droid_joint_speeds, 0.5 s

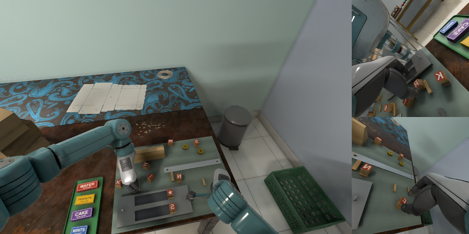R joints -9 17 -31 124 -27 -87 64, 328 -195 811, 0 0 -100, 85 -52 0, 16, tips 15 25 124, 15 69 125, 7 43 74. L joints 63 13 -85 56 97 -91 -135, 404 90 808, 2 -13 -99, 99 12 0, 19, tips 14 -23 124, 15 -71 125, 7 -43 74. Torso joints 362. Base. Camera 130 -14 1419, 69 -12 -72, -18 -98 0

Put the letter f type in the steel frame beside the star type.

[-0.02, -0.01, -0.01, -0.06, -0.04, 0.07, 0.06, 0.83, 0.000, 0.000, 0.000, 0.000, 0.000, 0.000, 0.000, 0.000, 0.000, 0.00, 0.00, 0.00, 0.00, 0.00, 0.00, 0.00, 0.80, 0.000, 0.000, 0.000, 0.000, 0.000, 0.000, 0.000, 0.000, 0.000, 0.000, 0.000, 0.000, 0.000]
